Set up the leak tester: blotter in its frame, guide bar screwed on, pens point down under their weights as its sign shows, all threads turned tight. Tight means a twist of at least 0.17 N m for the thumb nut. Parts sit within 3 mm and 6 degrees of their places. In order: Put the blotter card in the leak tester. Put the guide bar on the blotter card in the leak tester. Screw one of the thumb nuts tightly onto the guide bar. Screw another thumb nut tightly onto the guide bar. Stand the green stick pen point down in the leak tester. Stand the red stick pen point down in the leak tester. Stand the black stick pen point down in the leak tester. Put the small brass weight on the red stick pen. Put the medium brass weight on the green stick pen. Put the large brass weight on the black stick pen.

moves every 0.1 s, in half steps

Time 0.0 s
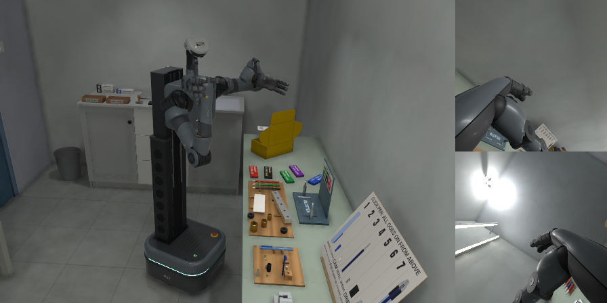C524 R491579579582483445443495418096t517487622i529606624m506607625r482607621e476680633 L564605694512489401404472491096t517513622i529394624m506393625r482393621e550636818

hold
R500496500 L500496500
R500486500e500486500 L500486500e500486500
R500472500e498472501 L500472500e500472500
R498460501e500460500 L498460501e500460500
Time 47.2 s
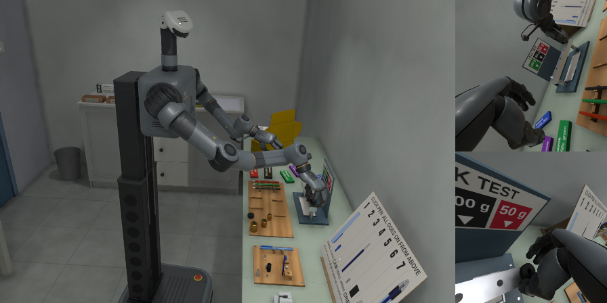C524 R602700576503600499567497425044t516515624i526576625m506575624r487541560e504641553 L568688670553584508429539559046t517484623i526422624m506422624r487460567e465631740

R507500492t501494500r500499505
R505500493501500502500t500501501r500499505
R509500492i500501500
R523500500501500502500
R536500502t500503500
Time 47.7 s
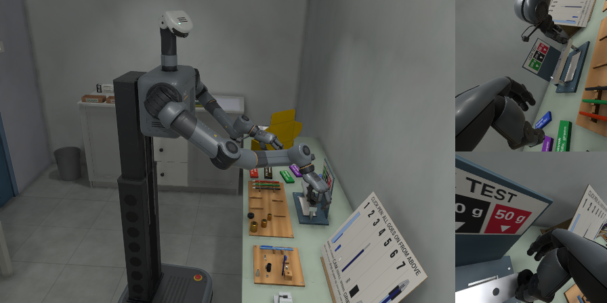C524 R605700574501600499567499426060t516506624i527582625m506582624r487540566e506639555 L568688670553584508429539559046t517484623i526422624m506422624r487460567e465631740

R539500487t501506500
R529500467t500508500
R505500453t499509500
R481502451t497509499
R460504468t493506499
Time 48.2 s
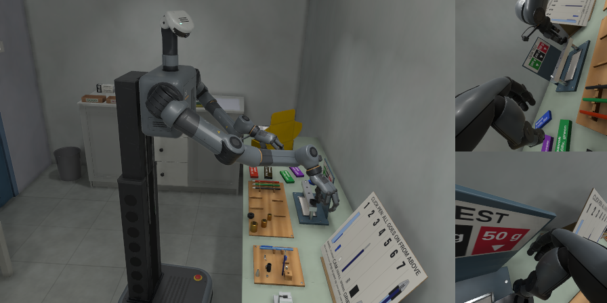C524 R610700569502600500566499425049t524517624i527582625m506582624r487540567e507637556 L569688671553585508429539559046t517484623i526422624m506422624r487460567e465631740

R449504495t491499499
R462502527t493494500
R487500545t496492500e502502508
R514502545498498501500t500493501 L502502508
R534502535t504493501
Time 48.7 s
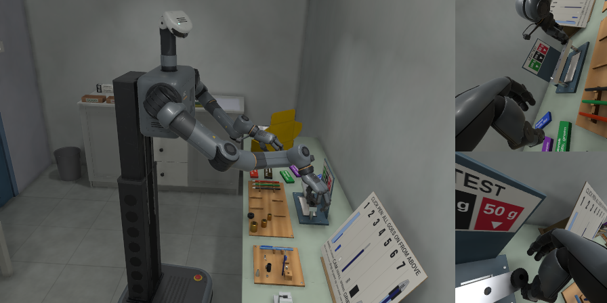C524 R603701573501600499567499426055t509511622i527582625m506582624r487540567e505640553 L568688670553584508429539559046t517484623i526422624m506422624r487460567e465631740

R543500510t508498501
R540502481t507504501
R521500460t505506501
R496502449t502508500 L500500496
R472502456t499508500 L499498494
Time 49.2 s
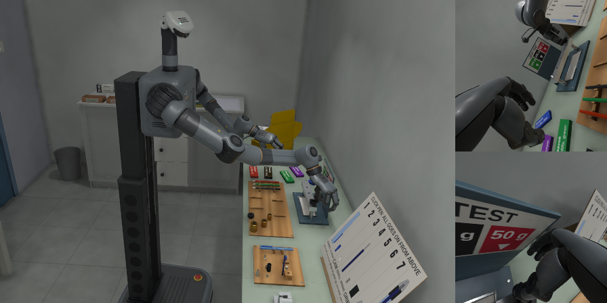C524 R611700571501600499567499426057t525509624i527582625m506582624r487540567e508636558 L569688671553585508429539559046t517484623i526422624m506422624r487460567e465631740

R454504473t495505500
R452504500 L497496495
R463506528t491490500
R491504549t493487500 L498500504
R518502552t495487500 L502502511
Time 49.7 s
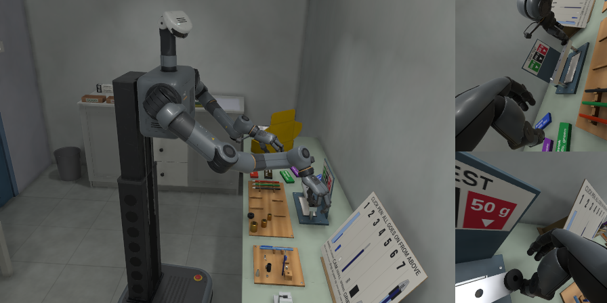C524 R602701570501600499566499425050t513516623i527582625m506582624r487540567e504641551 L568688668553584508429539559046t517484623i526422624m506422624r487460567e466631740

R539500535t500490500 L503502510
R545500506t505497501
R533502474t505502501
R514502453t505506501 L499500494
R487502450t502509500e487508450 L498498492
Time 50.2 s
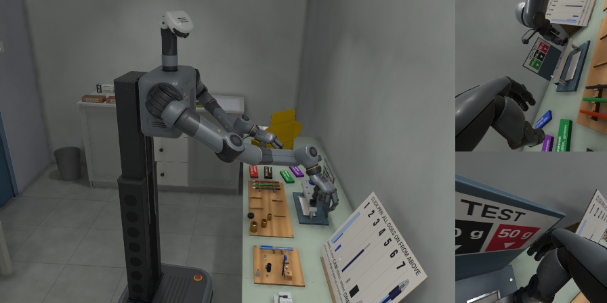C524 R611701572501600500567499426065t520501623i527582625m506582624r487540567e509636560 L569688671553585508429539559046t517484623i526422624m506422624r487460567e465631740

R464502458t497511500
R451504480t491507500 L499498494
R448506498t485500500
R461506513t489490501
R485504518t493487500 L496498505
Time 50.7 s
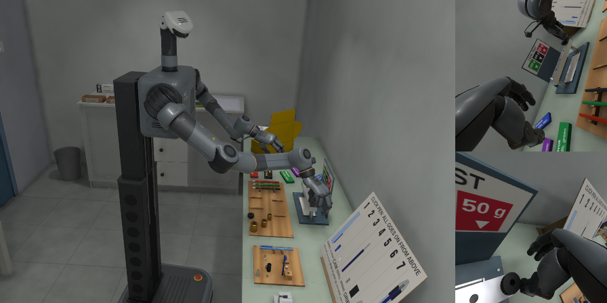C524 R602701567501600500566499425049t516517623i527582625m506582624r487540567e503641549 L568688668553584508429539559046t517484623i526422624m506422624r487460567e466631740

R501500513t499493500 L502502511
R503502510t502497500 L502502508
hold
Rt504501500
Rt504501500 L498500497
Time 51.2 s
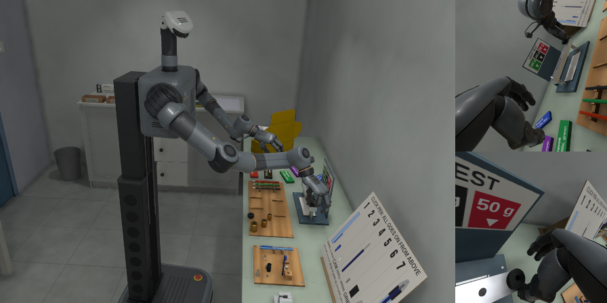C524 R602701570501600499567499426056t515510623i527582625m506582624r487540567e503641550 L568688670553584508429539559046t517484623i526422624m506422624r487460567e465631740

R505500516t504501500
R509500532
R521498532
R533498520t505504501 L503500501
R538500501
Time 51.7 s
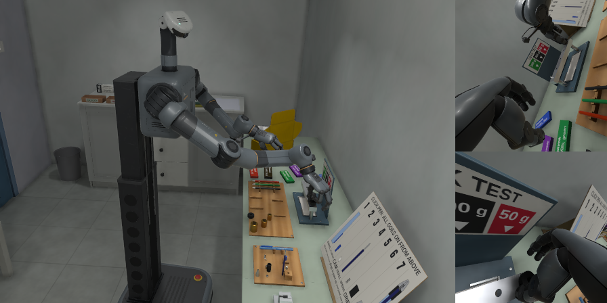C524 R606701575501600499567499426059t517507623i527582625m506582624r487540567e506639557 L568688670553584508429539559046t517484623i526422624m506422624r487460567e465631740

R534500483t502506501
R520500467t501506500 L500500496
R507500461t499505500
R499502470
Rt496501500
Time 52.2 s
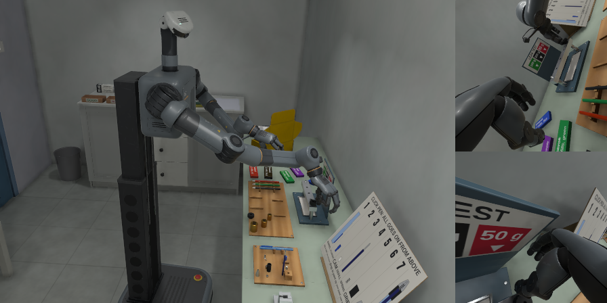C524 R611701569501600499567499426051t521514624i527582625m506582624r487540567e509636559 L569688670553585508429539559046t517484623i526422624m506422624r487460567e465631740

Rt495500499
R498500501500500500500t495498499
Rt496497499
Rt496495500
Rt497494500 L498498501
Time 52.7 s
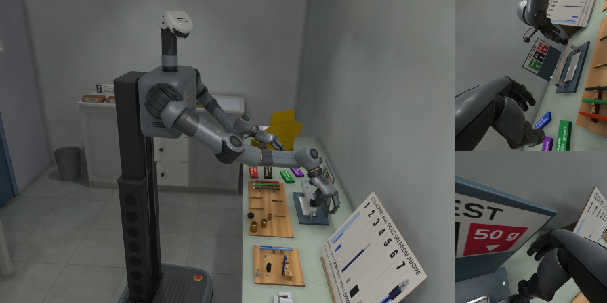C524 R611701568501600499567499425050t517516623i527582625m506582624r487540567e508636559 L569688670553585508429539559046t517484623i526422624m506422624r487460567e465631740

R483502494t497493500
R465502488
R465502488t497490500
Rt498489500
Rt500490500
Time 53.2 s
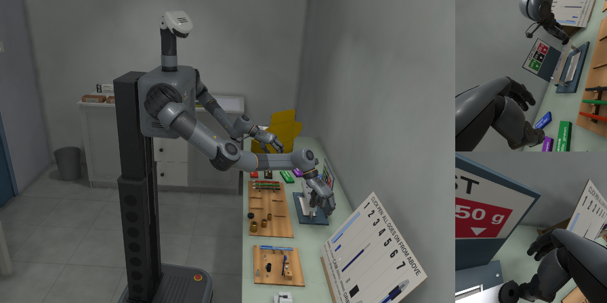C524 R606702566501600499567499425056t514510623i527582625m506582624r487540567e505640551 L568688669553584508429539559046t517484623i526422624m506422624r487460567e465631740

Rt501496500
R500500504t502498500
R490498510t503499500
R479498519t504499501e492506486 L500500500
R481500518t504499501
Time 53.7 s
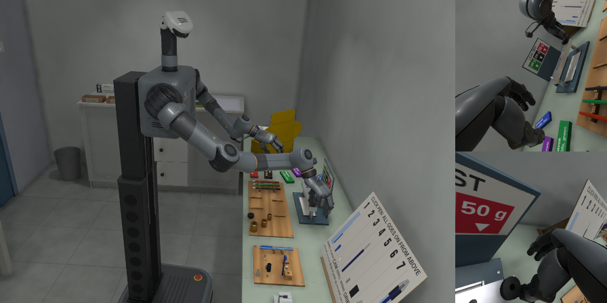C524 R604701567501600499567499426056t514510623i527582625m506582624r487540567e504641550 L569688670553585508429539559046t517484623i526422624m506422624r487460567e465631740

Rt504498501
hold
Rt503500500
Rt503501500
R501498513 L501500497
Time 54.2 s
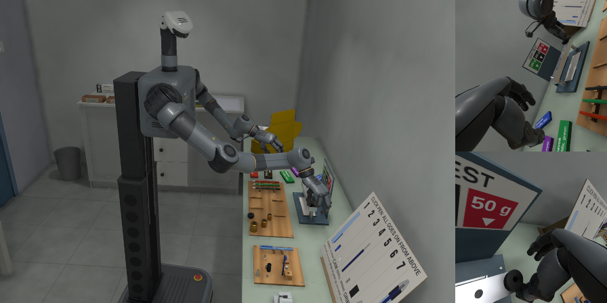C524 R603702568501600499567499426057t517509624i527582625m506582624r487540567e503641549 L568688670553584508429539559046t517484623i526422624m506422624r487460567e465631740

R501498530
R503498529t503501500
R505498520 L500500504
Rt505501500
Rt504502499
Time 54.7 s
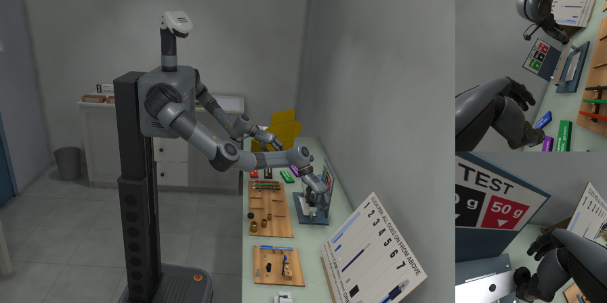C524 R603701573501600499567499426057t517509624i527582625m506582624r487540567e504641552 L568688670553584508429539559046t517484623i526422624m506422624r487460567e465631740

R502500499t502500500i500498500m500499501
R494500510t499500500i499493500m500493500 L501500497
R487498529500498500500i499488500m500489500
R488500528500468500500t499509500i500498500m500498500
R495500515500430500500t500520498i500496499m500496499r500500497
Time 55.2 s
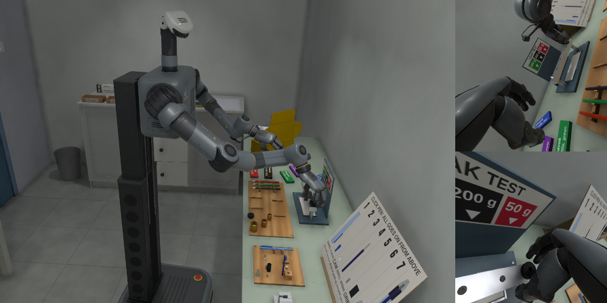C524 R601701578501600499574499432048t517510624i526573625m506574624r487540567e503642551 L569688670553585508429539559046t517484623i526422624m506422624r487460567e465631740

R497500499500408500500t500503500i500497500m500497500r500500501e473492414
R498500497500402500500t500503500r500500501
R498500497500400500500t499502500
R498500501501402502500t500512499i500497499m500497499r500500499 L500502500
R501498502502410499500t499500500i500499500m500499500r500501500e512448456
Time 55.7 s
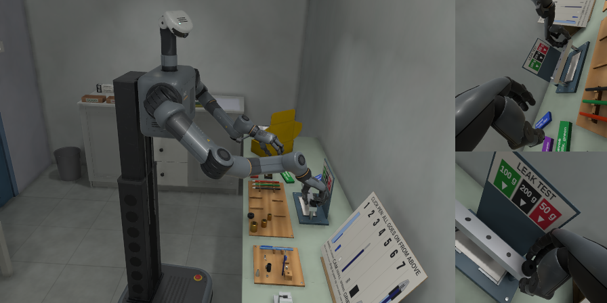C524 R601702578501600498599499513032t517522623i526570625m506571624r487540567e499637532 L568688669553584508429539559046t517484623i526422624m506422624r487460567e465631740

R502496499502418499500t500499500r500501500
R501498497500424500500t500498501i500501501r500500501 L499500503
R501498497501428502500i500501500
R502498499501428502500
R501496502502436499500 L500500500
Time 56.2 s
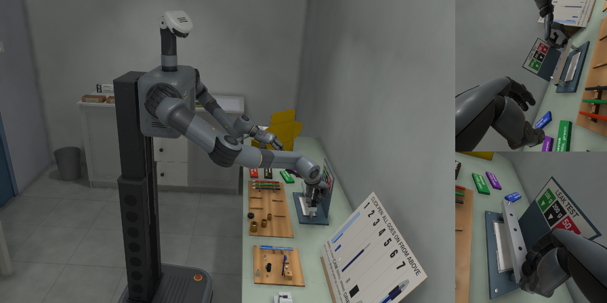C524 R601701577502600499568500574031t517523624i526570625m506570624r487540567e506626532 L568688670553584508429539559046t517484623i526422624m506422624r487460567e465631740

R499496503502446499500
R498498501500456500500
R500500500498460501500
R503498498498460501500
R503496498499464498500
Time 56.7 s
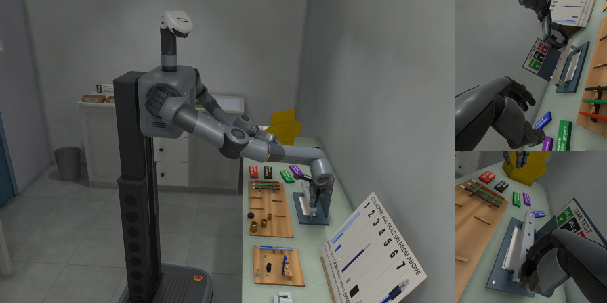C524 R601701578502600500531500595031t517523624i526571625m506570624r487540567e513624549 L568688670553584508429539559046t517484623i526422624m506422624r487460567e465631740

R498500501500480500500e520482583
R495502499498494501500 L500500500
hold
hold
hold
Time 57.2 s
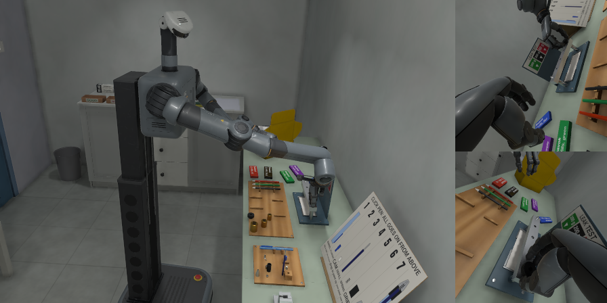C524 R601701578502600500522500598031t517523624i526571625m506570624r487540567e515622558 L568688670553584508429539559046t517484623i526422624m506422624r487460567e465631740

hold
hold
R500500500
R500500500e504492514
hold
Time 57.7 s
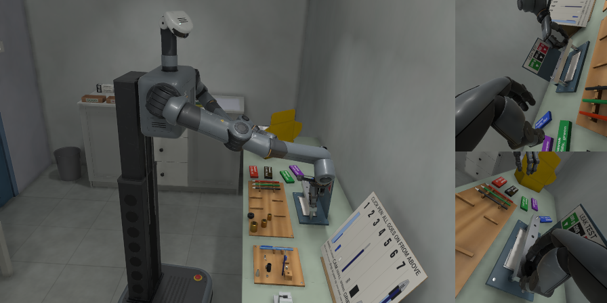C524 R601701578502600499523500597031t517523624i526571625m506570624r487540567e516622558 L569688670553584508429539559046t517484623i526422624m506422624r487460567e465631740

hold
R502500499500506500500e489518460
R500502500501512502500t500504500i500497500m500498500e477526437
R494504497501510502500t500506500i500495500m500495500
Rt500506500
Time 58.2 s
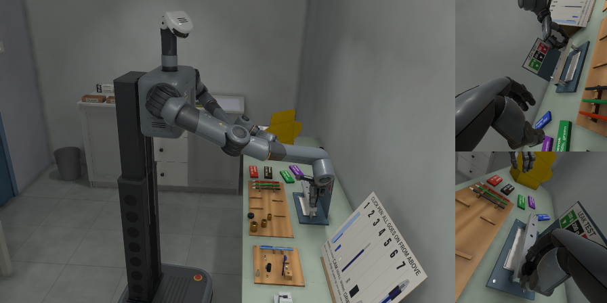C524 R601701578501600500528500596027t517526624i525568625m506569624r487540567e513625550 L568688670553585508429539559046t517484623i526422624m506422624r487460567e465631740

Rt500505500i500495500m500495500
Rt500506500i500499500m500499500
R502500503t501510497i500495498m500496498r500500498
R501500502t502522492i499491497m500492496r500500497
Rt504530488i499487496m500487495
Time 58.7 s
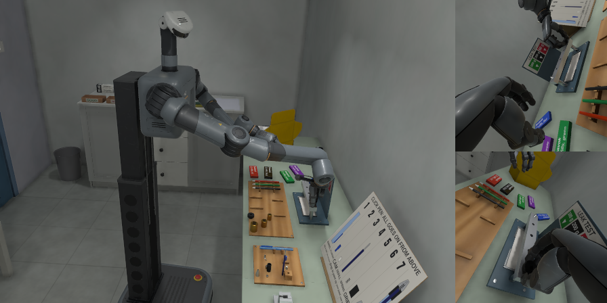C524 R601701578501600500528500596020t516529624i525565624m506565624r487540566e513625550 L568688670553584508429539559046t517484623i526422624m506422624r487460567e465631740

R501498502500504500500m500488495r500500497
R502498503500522500500i499487496r500500497 L499500503
R502498503499542498500r500500497
R501498502499552498500r500500497
R503498501502556499500
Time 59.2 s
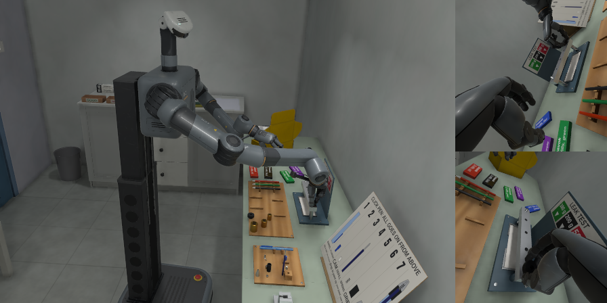C524 R601701578501600499551501586019t515530623i525564624m506565624r487540561e507629538 L568688670553584508429539559046t517484623i526422624m506422624r487460567e465631740

R503500501502566499500r500500497e461530458
R503498501500576500500e454548476
R504498500501584497500
R505498497501590497500t509528489m500486495r500501498 L502500499
R507498496501586497500
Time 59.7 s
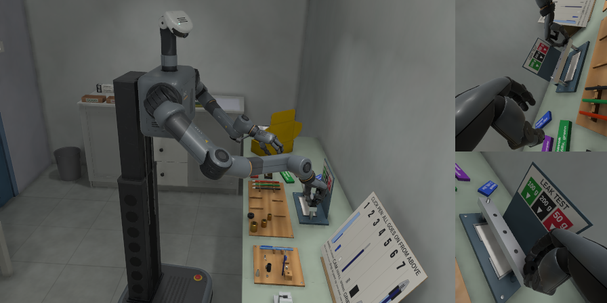C524 R600701579501600500594499534019t512530623i525562624m506567624r487541558e497640533 L568688670553584508429539559046t517484623i526422624m506422624r487460567e465631740

R508498493499556498500
Rt511529489i499490497r500502499
hold
hold
R503498494t507515496i500495498m500493497r500499500
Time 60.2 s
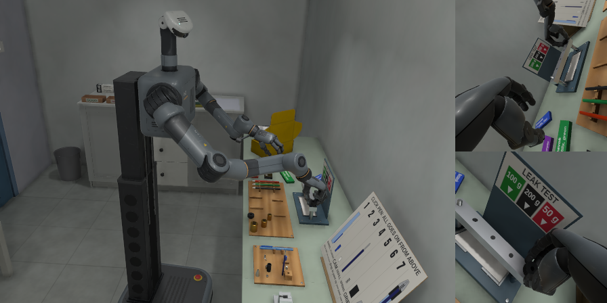C524 R601701579501600500599499512018t512529623i525562624m506565624r486543556e495644536 L568688670553584508429539559046t517484623i526422624m506422624r487460567e465631740

R503496494t499500500i500499500m500499500
Rt499499500i500501500m500501500
Rt500499500i500502500m500502500
Rt501499500i500502500m500503500 L499500498
Rt501499500i500502500m500503500
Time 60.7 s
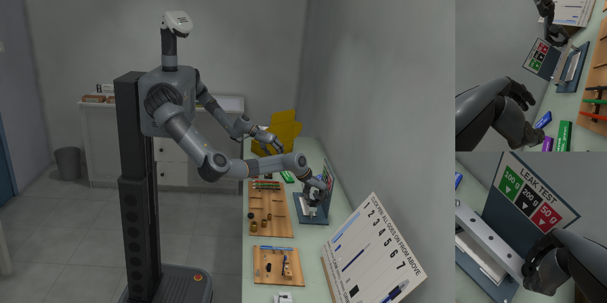C524 R601701578502600499599498511024t511526624i525565624m506567625r487542556e495643536 L569688670553585508429539559046t517484623i526422624m506422624r487460567e465631740

Rt503495500i501506500m500504500r500499504 L500500500
R500502500t504496500i501507500m500502500r500498506
Rt504498500r500499508
R501496502i500501500 L494502490499500503500t500499500i500501500
R500486500t502501500r500500504 L487508470499500505500t500495500i500502500m500501500r500500499
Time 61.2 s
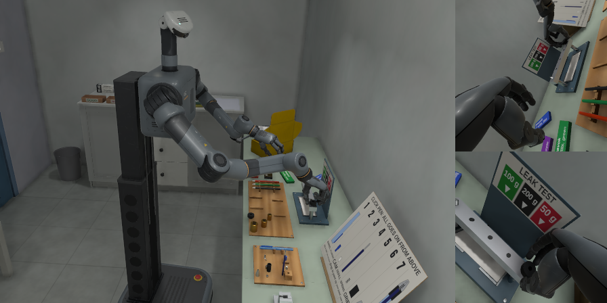C524 R601701578501600499599499511033t515522624i526572624m506571625r487540564e496643536 L568688669552585508429538559045t517484623i526422624m506422624r487460567e466631740

R496478498 L481514447501502509500t500498500r500501500
R491474492498498497500r500500502 L473520426500504512500t500497500i500501500r500501500
R479474480496494493500 L470522413499504514500t500492499i500504500m500504500r500500499
R462478467495490487500 L468524410498504517500t500501500i500499500m500500501r500499500e546534468
R450482453492486482500 L467524408498504517500t500495499i500503500m500502500r500499499
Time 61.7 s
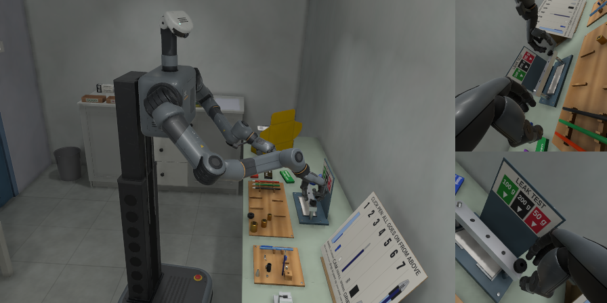C524 R597694574507600497599494515032t517523624i526571624m506571625r487540567e490643528 L561694650542590506426530560036t517477623i526425624m506425624r487460566e475638734

R439486443490482478500 L467524408498504517500t500503500i500501500m500501500r500500501
R433488440489480477500 L466524409498504517500
R430492439489480477500 L467524411500504516500
R433492440488478475500 L467524411500504516500e535542440
R434490441488478475500 L469524411498502517500e533538437
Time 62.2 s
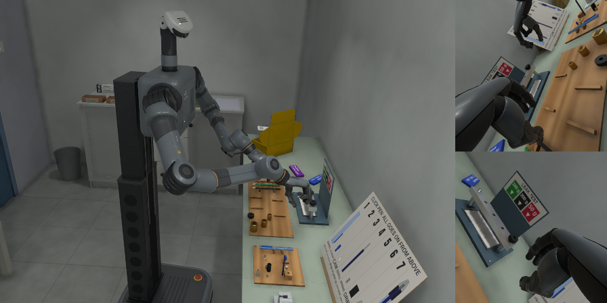C524 R581691558530595489591475534032t517523624i526571624m506571625r487540567e467642510 L552702625528596504424519562037t517480623i526426624m506426624r487460567e484651720

R434492439489480477500 L468526410498502517500e528538433
R434492439489480477500 L467526408498504517500e524534430
R441494446490482478500 L466526409498504517500e521530428
R452494456493486483500 L469524411497504515500e518526427
R469498470496490489500 L470526413497504515500e517524425
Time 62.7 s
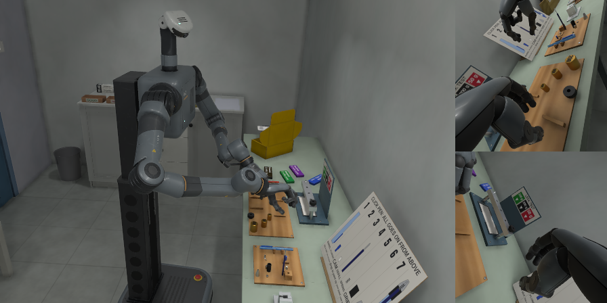C524 R565688543550586487577463552032t517523624i526571624m506571625r487540567e443637503 L544709600512599502424508564037t517480623i526426624m506426624r487460567e491660701

R487500486 L470526416497504515500e514520425
L474522423499502514500e511514431
L480518438500502512500
L485510458498502508500
L492504482
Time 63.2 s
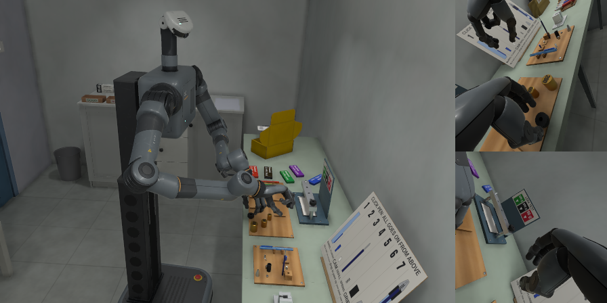C524 R564688542552584488575462554032t517523624i526571624m506571625r487540567e440637503 L537715582500600501425500566038t517480623i526426624m506426624r487460567e494663684

R498500501
hold
hold
hold
hold
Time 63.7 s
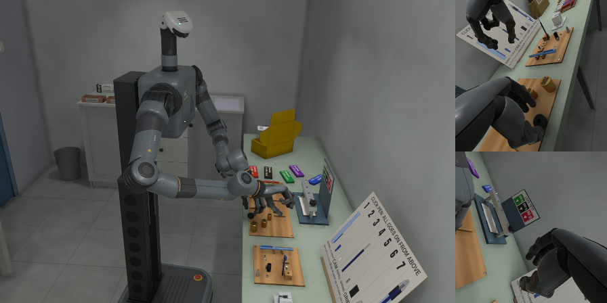C524 R564688542552584488575462554032t517523624i526571624m506571625r487540567e440637503 L537715581500600500425500566038t517480623i526426624m506426624r487460567e494663684

Rt500496501i500505502m500496498
Rt500486502i502516503m500484487
Rt500474500i502527501m500474468
Rt501470498i503528498m500480462
Rt501477497i502519497m500490469
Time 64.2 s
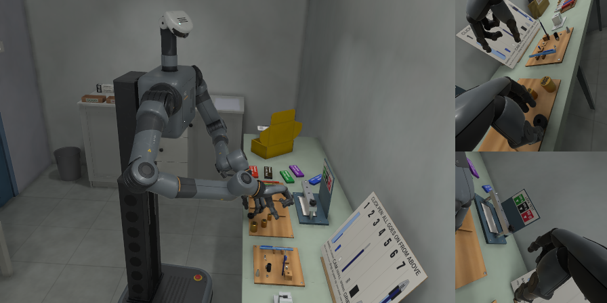C524 R563688542552584488575462554055t517500625i528596626m506546595r487540567e440637503 L537715581500600500425500566038t517480623i526426624m506426624r487460567e494663684

Rt500487497m500498481
hold
Rm500500495
Rm500500498
Rt500507502i500499501
